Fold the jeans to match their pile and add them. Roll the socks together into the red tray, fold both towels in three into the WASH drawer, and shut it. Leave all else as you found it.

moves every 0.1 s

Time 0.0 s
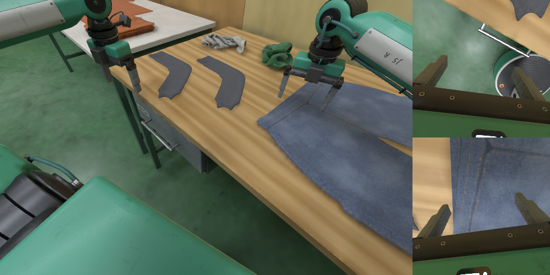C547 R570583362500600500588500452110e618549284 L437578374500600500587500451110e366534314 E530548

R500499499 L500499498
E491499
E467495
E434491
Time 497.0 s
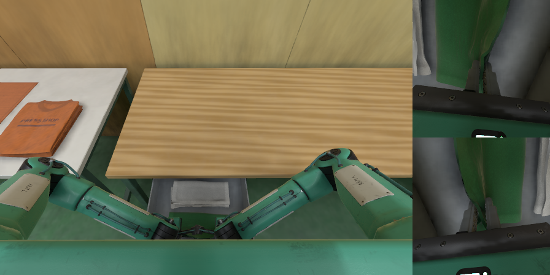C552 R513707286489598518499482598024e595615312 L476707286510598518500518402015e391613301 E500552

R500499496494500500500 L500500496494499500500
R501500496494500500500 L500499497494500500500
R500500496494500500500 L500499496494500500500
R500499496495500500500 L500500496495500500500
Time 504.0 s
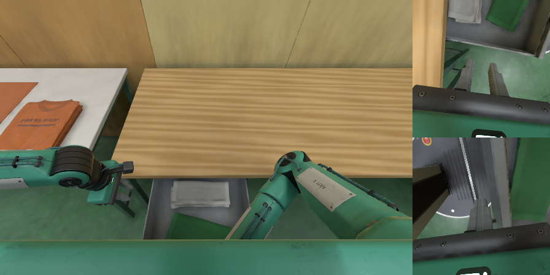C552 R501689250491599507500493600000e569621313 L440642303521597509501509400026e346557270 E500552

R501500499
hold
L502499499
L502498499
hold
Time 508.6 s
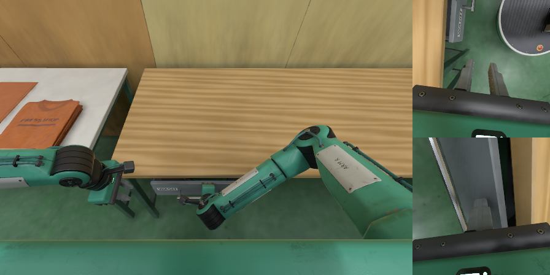C551 R500690328491573567503433574000e580604324 L441642303521597509501509400026e347556271 E500552

R505496515
R505496515
R505496515
R505496515
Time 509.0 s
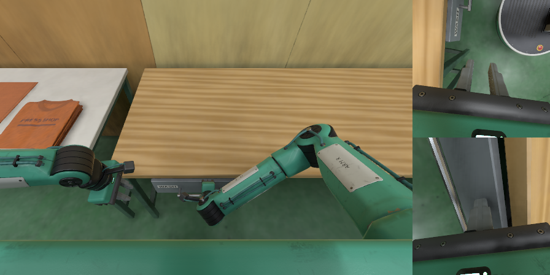C551 R500690331490573567503433574000e580603324 L441642303521597509501509400026e347556271 E500552

R505496515e499493504
R505496515
hold
hold
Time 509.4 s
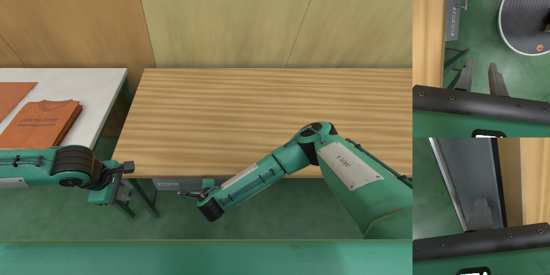C551 R500690333491573567503433574000e580602325 L441642303521597509501509400026e347556271 E500552

hold
R505496510
R505496513
hold
hold
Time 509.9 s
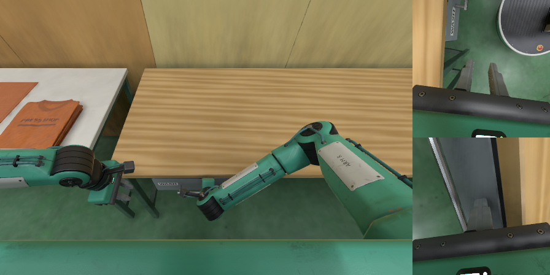C551 R500690334491574567503433574000e580602325 L441642304521597509501509400026e347556272 E500552

hold
R505495503
R505494493
R504494483
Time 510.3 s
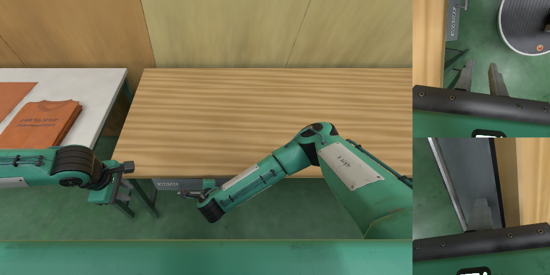C552 R501689332492572569503431573000e580602324 L441642303521597509501509400026e347556271 E500552

R501496475e494507497
R499496474e493507498
R499497476e494507497
R500499485
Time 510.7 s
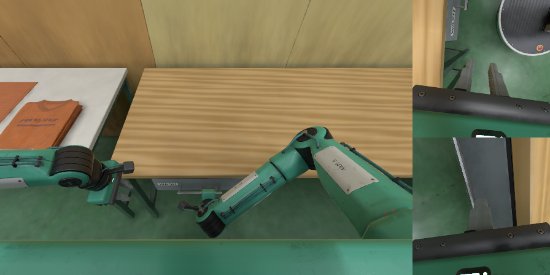C552 R501688322492572569503431572000e578605323 L441642303521597509501509400026e347557271 E500552

R501499494
hold
hold
R503495492498500501540 L501499499500500500540
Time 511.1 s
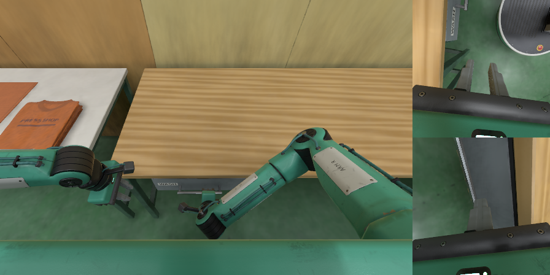C552 R501688321492572569503431572000e578606323 L441642303521597509501509400026e347556271 E500552

R505491484495499501540 L501499499500500500540
R507488476493499501540 L501499499500500500540
R508486472492499502540e511495501 L501499499500500500540
R509485470491499502540e512494501 L501499499500500500540
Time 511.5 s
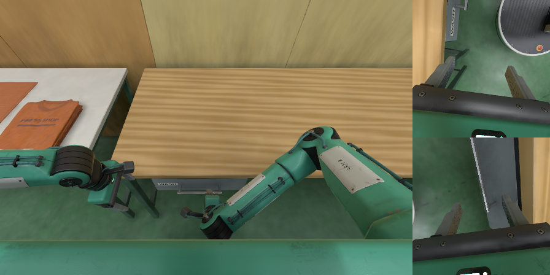C552 R504682311489578561504439579078e582604323 L440642303521597509501508400097e347556271 E500552

R509484469490499502540e512494501 L501499499500500500524
R509484469490499501522
R509485470491499501500
R507488476493499501500
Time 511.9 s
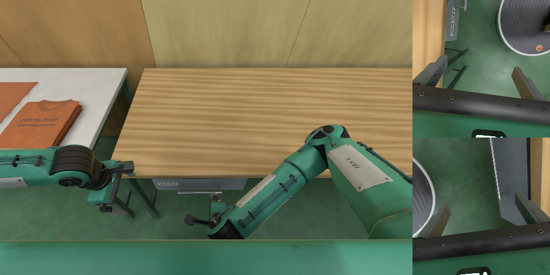C552 R507676299487586550503450587110e587603323 L441642303521597508501508400110e347556271 E500552

R505492483495500501500
R503495491
hold
hold
hold
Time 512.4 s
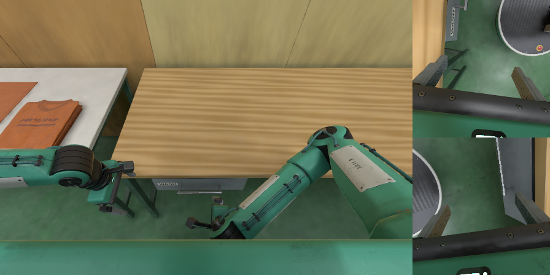C552 R508674296487587547503453588110e589603322 L441642303521597508501508400110e347556271 E500552

E493497
E471487
E438473
E404458
